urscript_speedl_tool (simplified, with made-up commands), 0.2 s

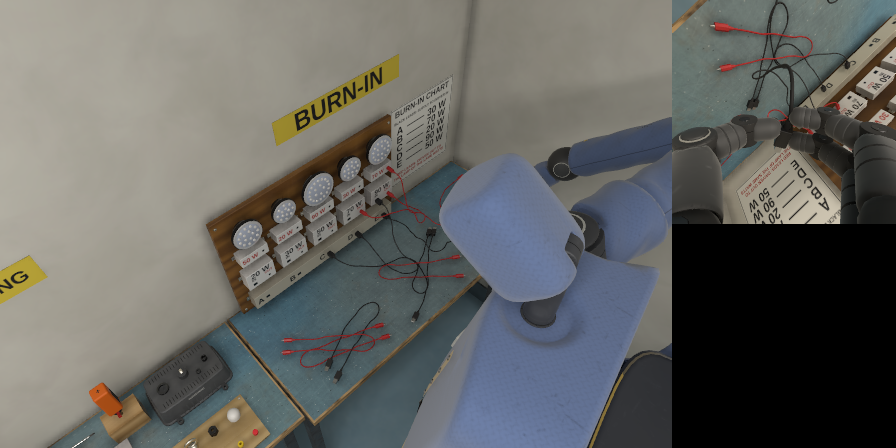R 326 1162 1086, -58 77 27, -81 -58 -10, 7, tips 0 -15 159, 15 14 158, -15 15 162. Base. Camera 1424, -6 73 68, 100 8 0

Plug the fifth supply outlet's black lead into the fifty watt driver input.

speedl(in_tool([0.146, 0.195, 0.067, -0.65, 0.22, -0.25]), a=5)
rq_move(255)
set_thumb([0.000, 0.000, 0.000])
set_index([0.000, 0.000, 0.000])
set_middle([0.000, 0.000, 0.000])
set_base([0.000, 0.000, 0.00])
